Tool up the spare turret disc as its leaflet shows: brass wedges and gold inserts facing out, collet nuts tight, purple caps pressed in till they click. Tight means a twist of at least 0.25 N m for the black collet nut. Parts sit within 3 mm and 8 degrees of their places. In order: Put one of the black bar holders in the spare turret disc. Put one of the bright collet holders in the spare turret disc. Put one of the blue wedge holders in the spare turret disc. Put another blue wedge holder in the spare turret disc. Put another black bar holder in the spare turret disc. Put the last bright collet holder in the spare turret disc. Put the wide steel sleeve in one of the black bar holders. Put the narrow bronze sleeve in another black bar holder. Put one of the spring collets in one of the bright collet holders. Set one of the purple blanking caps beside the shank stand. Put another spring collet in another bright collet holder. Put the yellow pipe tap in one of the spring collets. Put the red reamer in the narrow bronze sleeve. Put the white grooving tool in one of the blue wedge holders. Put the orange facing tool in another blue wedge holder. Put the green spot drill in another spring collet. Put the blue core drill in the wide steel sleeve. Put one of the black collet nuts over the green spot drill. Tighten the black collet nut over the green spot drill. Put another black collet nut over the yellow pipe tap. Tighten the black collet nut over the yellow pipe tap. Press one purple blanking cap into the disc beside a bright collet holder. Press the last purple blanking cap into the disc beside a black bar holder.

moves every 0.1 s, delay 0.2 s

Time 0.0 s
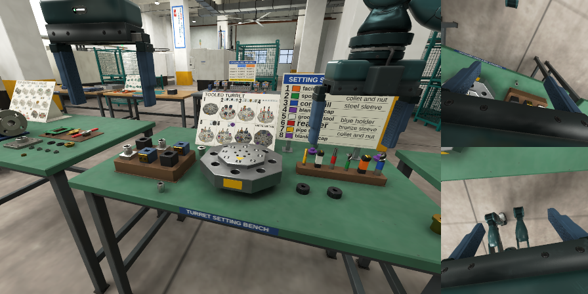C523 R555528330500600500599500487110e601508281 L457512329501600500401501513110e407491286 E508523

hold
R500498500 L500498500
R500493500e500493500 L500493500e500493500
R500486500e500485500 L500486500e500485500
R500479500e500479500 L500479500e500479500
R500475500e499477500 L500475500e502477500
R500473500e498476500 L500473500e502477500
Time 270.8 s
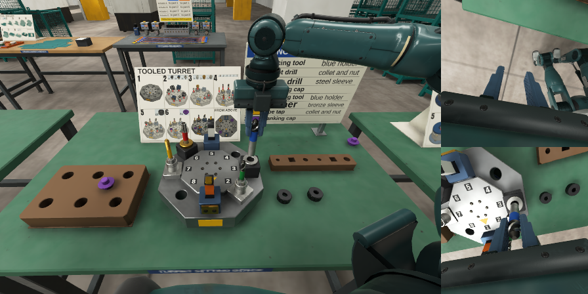C540 R521570353500600500600500501020e590519324 L384575274500600500600500503036e369533202 E478540

R501510500
R500513500
R500516500
R500519500
R500518500
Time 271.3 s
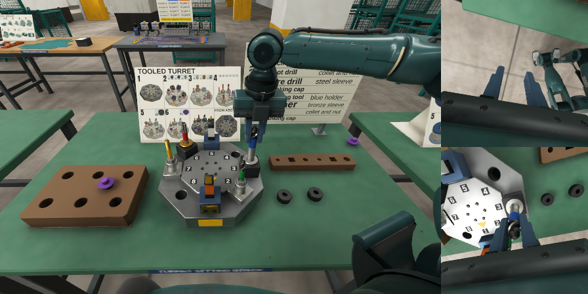C540 R521577353500600500600500501020e590522325 L384575274500600500600500503036e369533202 E478540

R500514500
R500509500
R500504500
hold
hold
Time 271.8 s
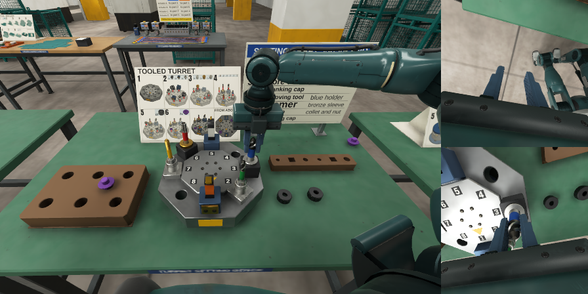C540 R521584353500600500600500501020e590525325 L384575274500600500600500503036e369533202 E478540

R500500500500499500515
R500500500500499500513
hold
R500499500
R500494500
R500487500
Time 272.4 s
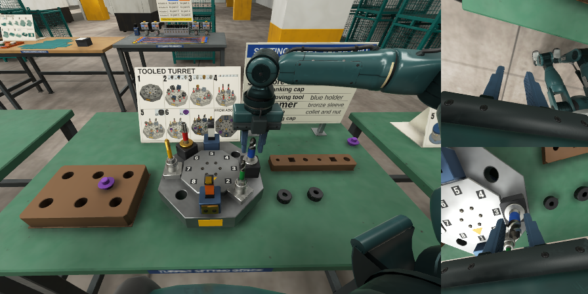C540 R521584353500600500600500502033e590525325 L384575274500600500600500503036e369533202 E478540

R500477500
R500468500e499486497
R502462500e499484496
R506465499e503487494
R522485496
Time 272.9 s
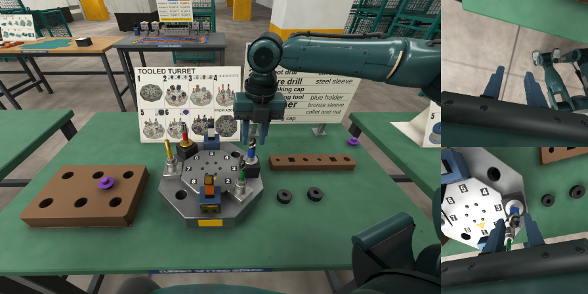C540 R521573353500600500600500502033e590520324 L384575274500600500600500503036e369533202 E478540

R539507494500501500526
R551522492
R554526492
R555527491
R555527491
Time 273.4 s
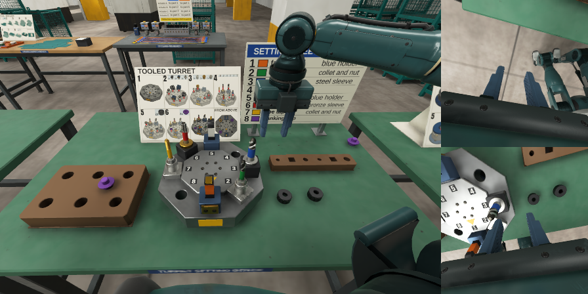C540 R538572350500600501600500501050e606527313 L384575274500600500600500503036e369533202 E478540

R555528491
R553528492
R545530493
R534533494
R520538497
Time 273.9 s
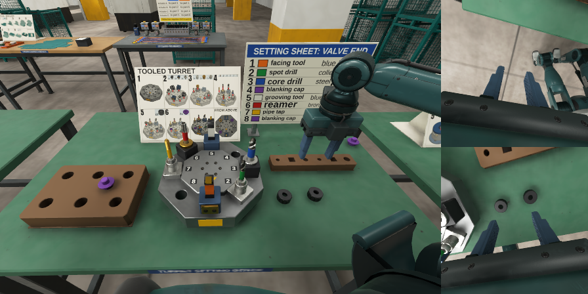C540 R566587346500600500600500501059e622540292 L384575274500600500600500503036e369533202 E478540

R508541499
R502541500
R500537500
R500527500500499500500
R500517500
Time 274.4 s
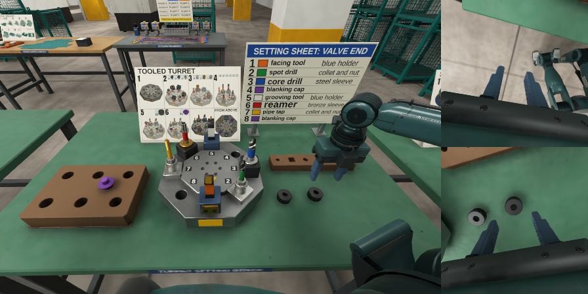C540 R574607344500600500600500501059e623542289 L384575274500600500600500503036e369533202 E478540

R500507500
hold
hold
R500500500
R500501500
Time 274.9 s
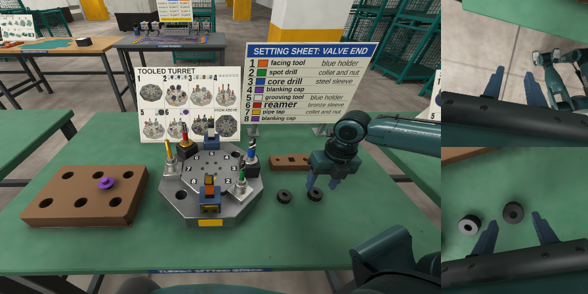C540 R574614344500600500600500502059e623542290 L384575274500600500600500503036e369533202 E478540

R499507501
R498513501
R499518501
R500519500
R500516500
R500511500
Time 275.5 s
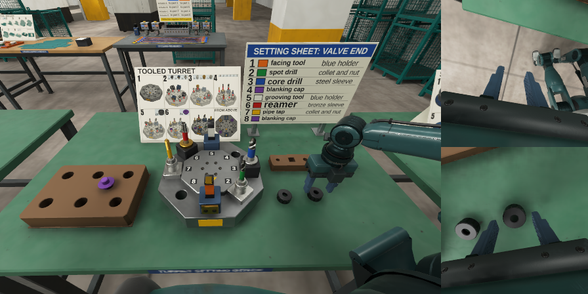C540 R574620345500600500600500502059e622541292 L384575274500600500600500503036e369533202 E478540

hold
R500501500
hold
R500500500500500500460
R500500500500500500460
R500500500500500500460
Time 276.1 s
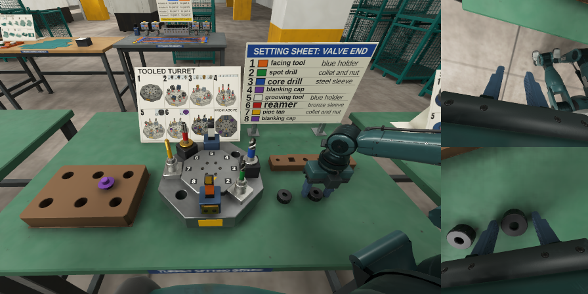C540 R573623345500600500600500502059e621541293 L384575274500600500600500503036e369533202 E478540

R500500500500500500460
R500500500500500500460
hold
hold
hold
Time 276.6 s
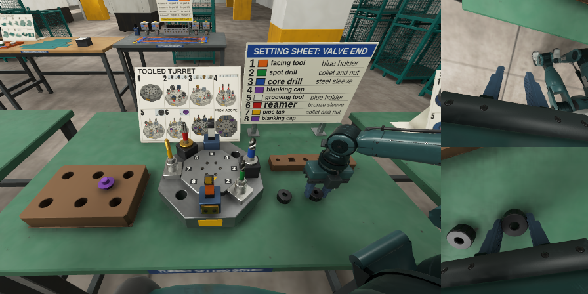C540 R573623345500600500600500502041e621541293 L384575274500600500600500503036e369533202 E478540

R500494500
R499488500
R498479500500498500500
R496473499500493500500
R491474499500482500500
R486478497500471500500
R482481497500464500500
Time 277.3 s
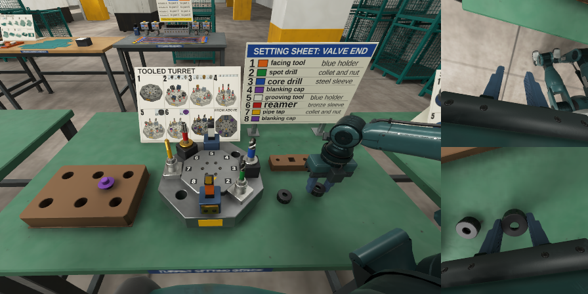C540 R572614344500600500600500509041e622541291 L384575274500600500600500503036e369533202 E478540

R480482496500461500500
R479483496500460500500
R480483496500460500500
R480483496500460500500
R480483496500460500500
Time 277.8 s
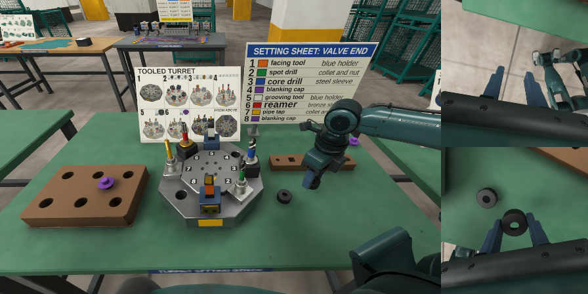C540 R562604343500600500572500570041e620540296 L384575274500600500600500503036e369533202 E478540

R480483496500459500500e492491514 Le501500500
R480483496500459500500
R480483497500460500500
R480484496500460500500
R480483496500460500500
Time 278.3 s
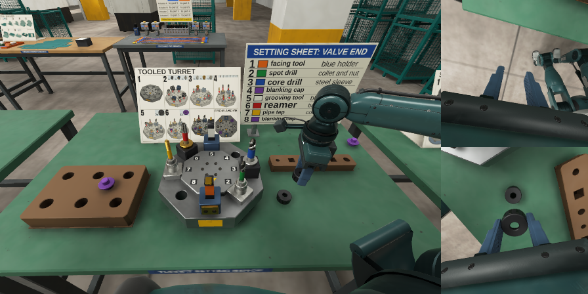C540 R552596340500600500505500600041e616537303 L384575274500600500600500503036e369534202 E478540

R480483496500460500500
R480483496500460500500e488489514
R480483496500460500500e487488514
R480482496500460500500e488489513
R480483496500460500500e487489513
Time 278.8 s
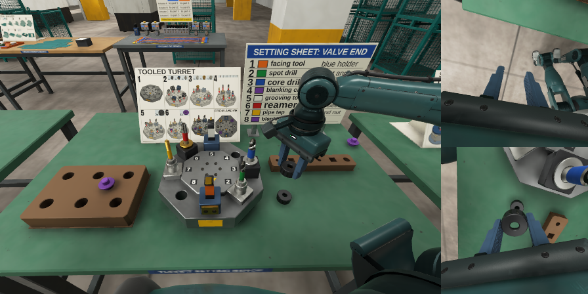C540 R541587338500600500437500578041e610532310 L384575274500600500600500503036e369534202 E478540

R480483497500460500500e486489513
R480483497500459500500e485489513
R480483496500459501500e484490512
R479483496500460501500e484491512
R480483496500460500500e483491512
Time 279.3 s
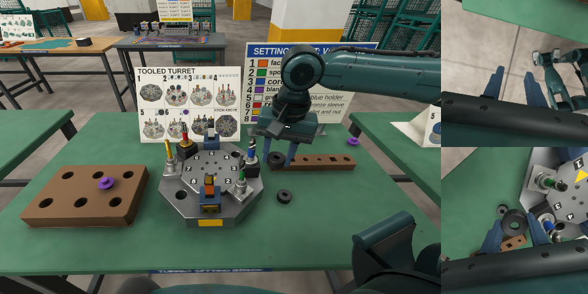C540 R531577336501600500401501514041e602526317 L384575274500600500600500503036e369534202 E478540

R480483496500460500500e483489511
R480483496500460500500e483489510
R480483496500460501500e481491510
R480483496500459501500e482491509
R481485496500461500500
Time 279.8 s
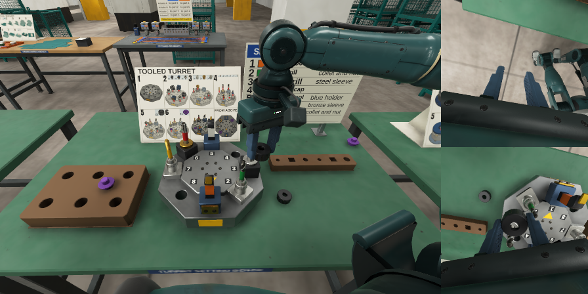C540 R520568334500600500417500444041e593521323 L384575274500600500600500503036e369534202 E478540

R486498497500472500500
R492511498500485500500
R497511500500494501500
hold
hold
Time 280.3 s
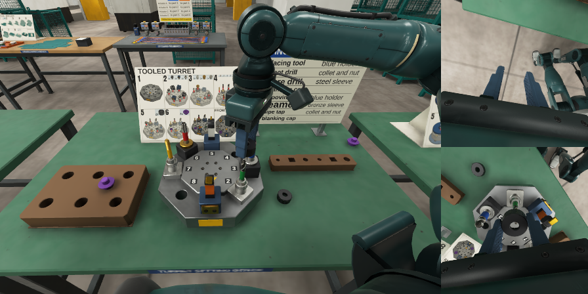C540 R513567333500600500454500411041e587520326 L384575274500600500600500503036e369534202 E478540

hold
R501503499
R501508499500500499500
R500512499
R500514499
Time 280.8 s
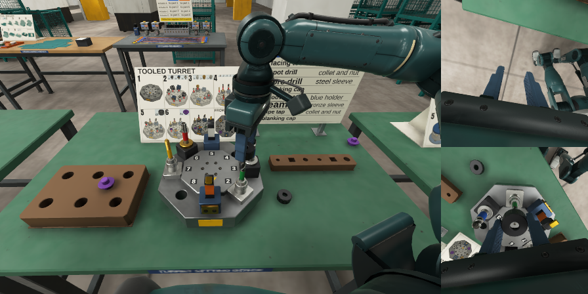C540 R513569332500600500454500411041e587521326 L384575274500600500600500503036e369534202 E478540

R500515499
R501515499
R500515500
R500516500
R500519500
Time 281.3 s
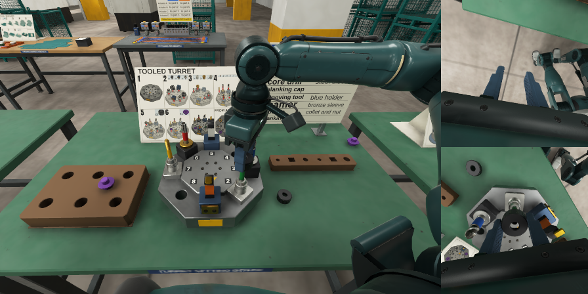C540 R513577332500600500454500411041e588524327 L384575274500600500600500503036e369534202 E478540

R500522500e501506501
R500523500e501506501
R500521500e501506501
R500517499
R500512499
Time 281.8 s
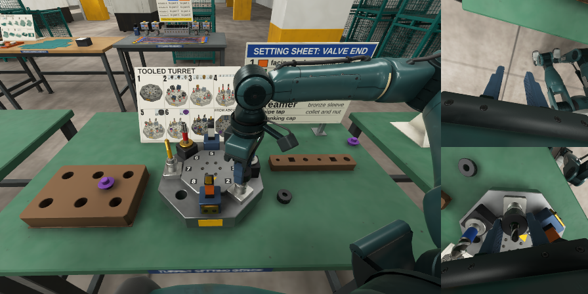C540 R513588332500600500454500411041e587528328 L384575274500600500600500503036e369534202 E478540

R500507500
R500504500
R500503500
hold
hold
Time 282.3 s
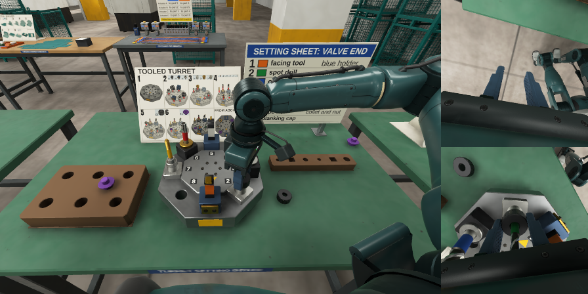C540 R513591332501600500454500411041e587529328 L384575274500600500600500503036e369534202 E478540

R500503500500516500500
R500503500500533500500
R500503500500547500500
R500503500500554500500e500498500
R500503500500558500500
R500503500500559500500
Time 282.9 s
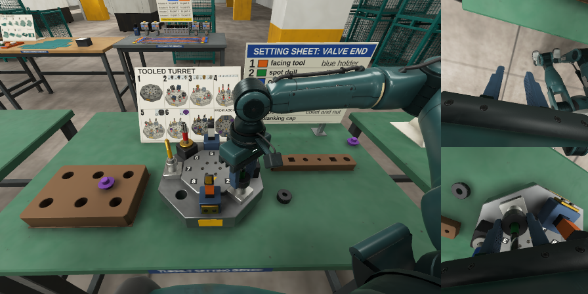C540 R513591332500600500412500453041e587529328 L384575274500600500600500503036e369534202 E478540

R500503500500559500500e499498500
R500503501499558500500
R501503501499558500500
R501503501500559500500e502497499
R501503501500559500500
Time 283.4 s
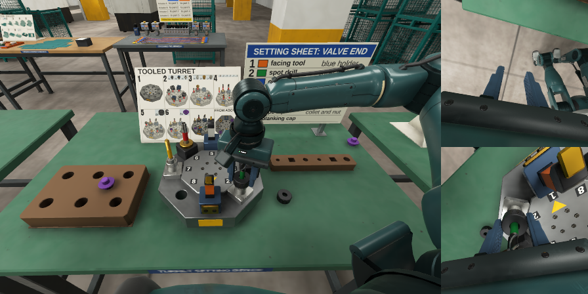C540 R513591332500600500415500553041e587529328 L384575274500600500600500503036e369534202 E478540

R501503500500559500500
R501503500500559500500
R502503500499558499500e499498500
R502503500499558499500
R502503500499559500500
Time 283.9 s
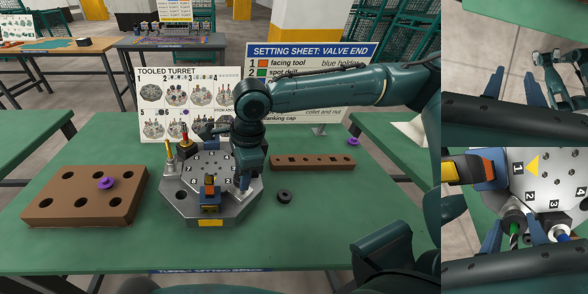C540 R513591332500600501504499600041e587527328 L384574274500600500600500503036e369534202 E478540

R502502500499559500500e501498499
R502502499499558500500 Le501496500
R502502499499558500500
R502502499499559500500
R501502499499559500500e499498500
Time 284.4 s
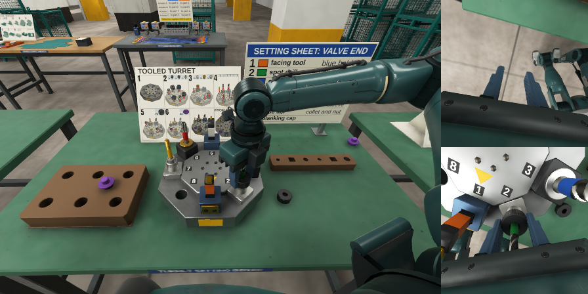C540 R513591333500600501589500547041e587526327 L384574274500600500600500503036e369533202 E478540

R501502499499559500500
R501502499499558500500
R501502499499557500500e500499500
R501502499499552500500
R501502499499543500500
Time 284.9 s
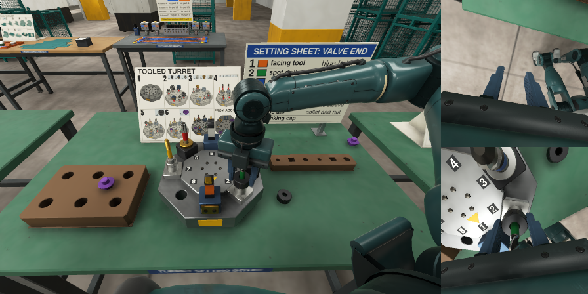C540 R513592333500600501585500447041e587525327 L384575274500600500600500503036e369533202 E478540

R501502499500525500500e500498499
R500502499500510500500
hold
hold
R500502499499500500515
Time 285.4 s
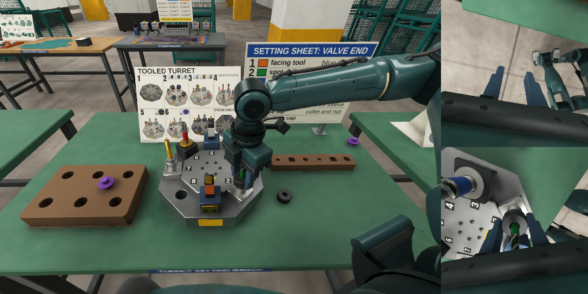C540 R513591332500600501557500418041e587524327 L384574274500600500600500503036e369533202 E478540

R500502499499500500511
R500502499500500500500
R500500500
R500500500500497500500
R500499500500484500500
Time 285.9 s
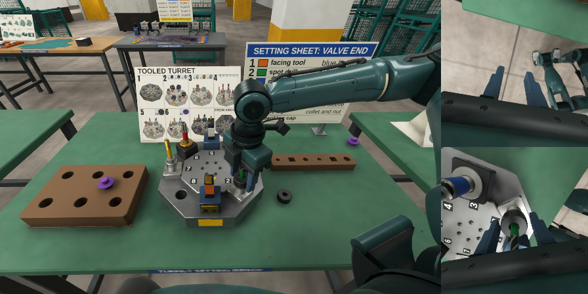C540 R513592332500600500557500418052e587524327 L384574274500600500600500503036e369533202 E478540

R500498500500468500500
R500499500500454500500e500500500
R500500501500446500500
R500500501500443500500
R500500500500442500500e502501500
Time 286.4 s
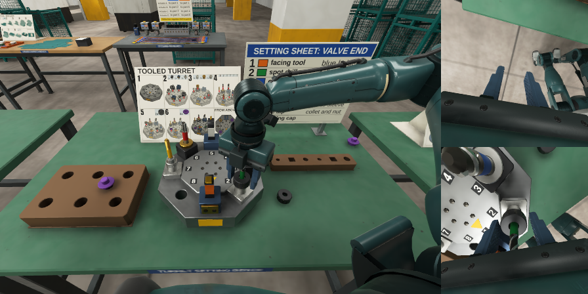C540 R513591332500600500594500466052e587525327 L384574274500600500600500503036e369533202 E478540

R500500500500442500500
R500500500500442500500
R500500500500442500500
R500500500500442500500e501500500
R500500500500442500500
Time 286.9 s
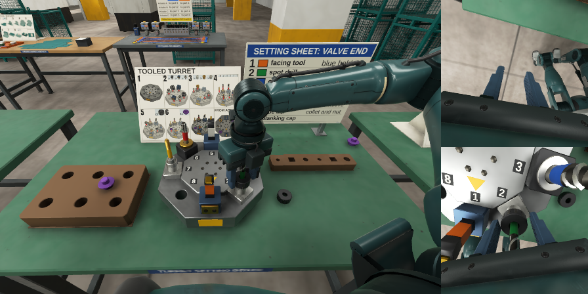C540 R513591332500600500576500565052e587527328 L384575274500600500600500503036e369533202 E478540

R499500500500442500500
R499500500500442500500
R500501500500442500500e501500500
R500500500500442501500
R500500500500442500500
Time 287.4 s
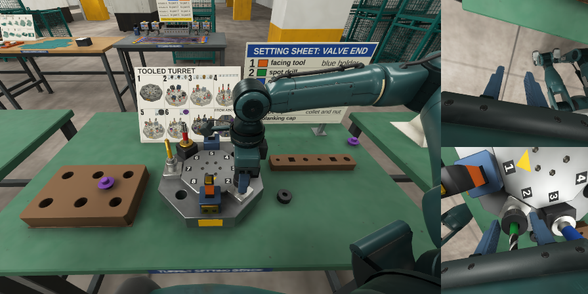C540 R513592332500600500481500598052e587527328 L384574274500600500600500503036e369533202 E478540

R500500500501442500500
R500500500500442500500e501499500
R500500499500442500500
R500500500500442500500
R501501499500442500500
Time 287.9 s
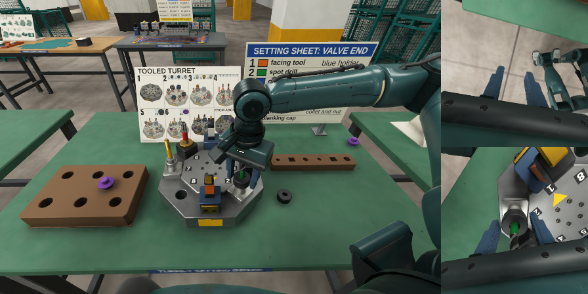C540 R513591332500600500405500532052e587528328 L384574274500600500600500503036e369533202 E478540

R500500500500443501500e503500499
R500500500500442501500
R500500500500443500500
R500500500500449500500
R500500500500458500460e501500500
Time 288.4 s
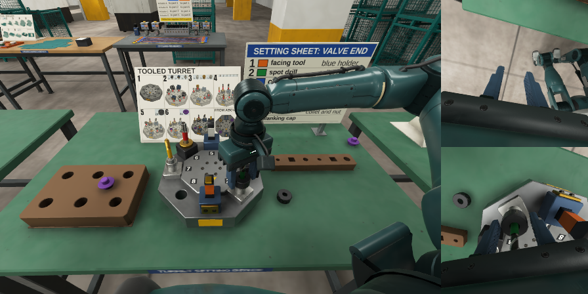C540 R513592332500600500425500433052e587530328 L384574274500600500600500503036e369533202 E478540

R500500500500475500460
R500500500500491500460
R500500500500499500460
R500500500500501500490
R500500500500500500490
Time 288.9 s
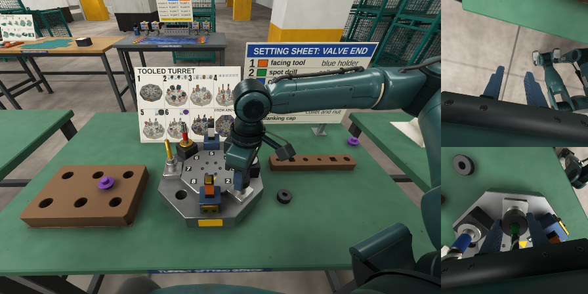C540 R513592332500600500457500410041e587530328 L384575274500600500600500503036e369533202 E478540

R500500500500503500490
R500500500500517500500
R500500500500533500500
R500500500500546500500e499498500
R500500500500554500500
R500500500500557500500
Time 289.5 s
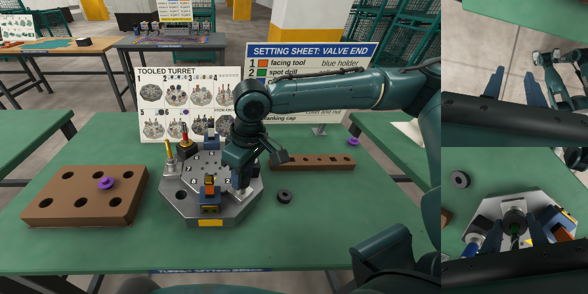C540 R513592332500600500424500435041e587530328 L384575274500600500600500503036e369533202 E478540

R500500500500558500500e498498500
R500500500500558500500
R500500500500558500500e498497500
R500500500500558500500
R500500500500558500500e498497500
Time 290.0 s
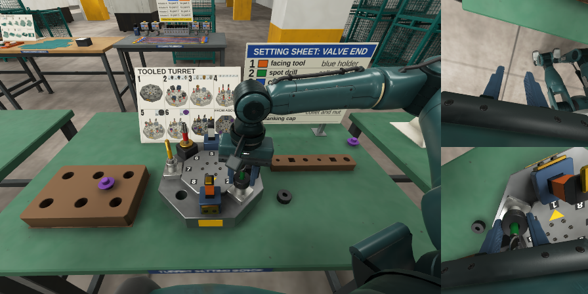C540 R513592332500600500406500533041e587529328 L384575274500600500600500503036e369533202 E478540

R501500500499558500500
R501500500499558500500e500496499
R501500500500558499500
R501500500500558499500
R501500500499558500500e499499500
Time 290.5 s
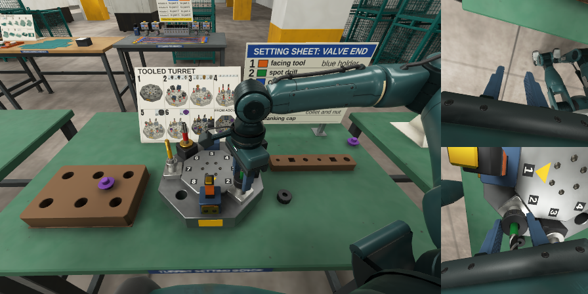C540 R513592332500600501482499598041e587527328 L384575274500600500600500503036e369533202 E478540

R501500500499558500500
R501500499500558500500e500496499
R501500499500558500500
R500500499499558500500
R500500499499558500500e500497500
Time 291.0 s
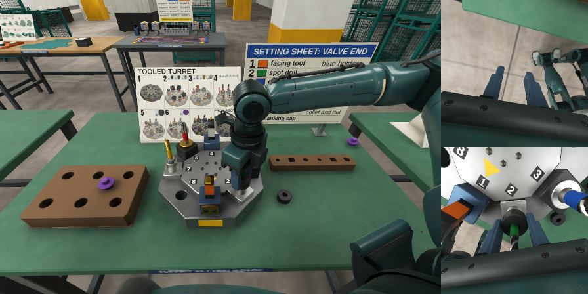C540 R513592332500600501577499564041e587526327 L384575274500600500600500503036e369533202 E478540

R500500499500558500500
R500500499500558500500
R500500499500558500500e502496499
R500500499500557500500
R500500499500551500500
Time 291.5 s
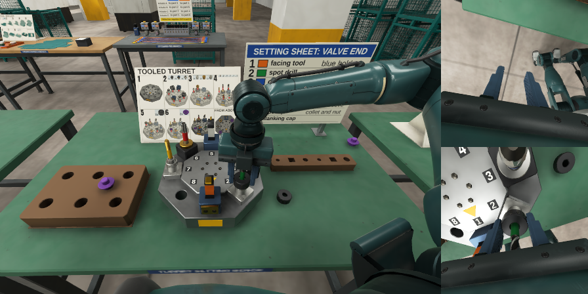C540 R513592332501600500593500464041e587525327 L384575274500600500600500503036e369533202 E478540

R500500499500542501500
R500500499500525500500
hold
hold
R499500499500500500500
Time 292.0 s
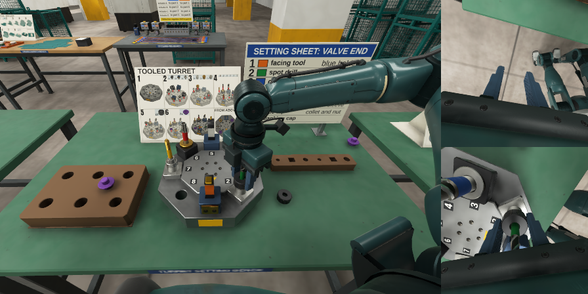C540 R513592332501600500557500418041e587525327 L384575274500600500600500503036e369533202 E478540

hold
hold
R500500499500499501515
R500500499500499501511
R500500500500500500500
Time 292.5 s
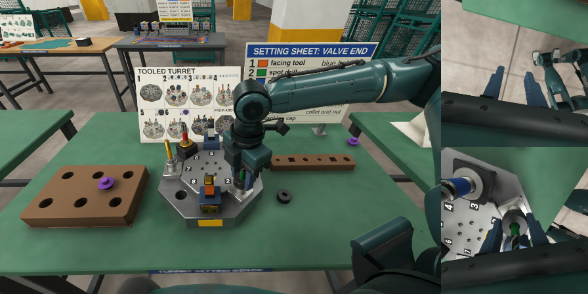C540 R513592332500600500556500417046e587525327 L384575274500600500600500503036e369533202 E478540

hold
R499500500500497500500e498496500
R500500500500483500500
R500500500500468500500
R500500501500454500500
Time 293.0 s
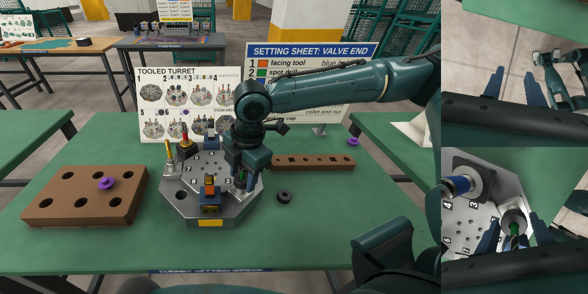C540 R513592332500600500564500423052e587524327 L384575274500600500600500503036e369533202 E478540

R500500501500446500500e501500500
R500500500500443500500
R500500500500442500500
R500500500500442500500
R500500500500442500500e501500500
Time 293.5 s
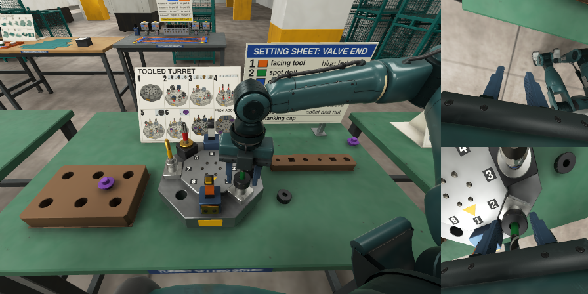C540 R513592332500600500600500507052e587526328 L384575274500600500600500503036e369533202 E478540

R499500500500442500500
R499500500500442500500
R500500500500442500500
R500500500500442500500e501501500
R500500500500442500500
